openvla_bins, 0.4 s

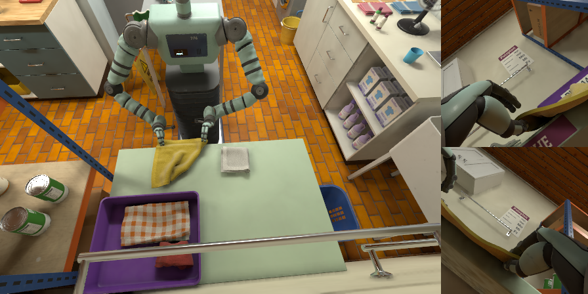R -294 -16 1014, 28 91 -30, 2 -32 -95, 0, tips 13 33 105, 18 42 105, 6 42 105. L -83 -33 992, -13 97 -18, -4 18 98, 23, tips 13 -22 104, 17 -57 105, 4 -59 105. Base. Camera 1716, 1 -50 -86

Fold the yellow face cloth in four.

128 128 128 128 128 128 0 128 128 128 128 128 128 128 128 128 128 128 132 126 129 128 25 129 119 126 128 136 126 128 131 128 128 128 128
